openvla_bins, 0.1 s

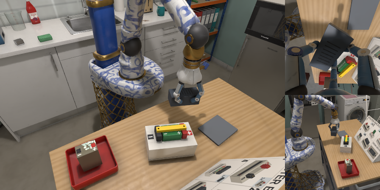R 175 8 702, 2 77 64, 10 64 -76, 58, tips 0 -46 147, 25 20 145, -25 21 145. Camera 623, 0 -75 -66

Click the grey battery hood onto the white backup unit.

120 135 112 128 128 128 77 128 128 128 128 128 128 128 128 128
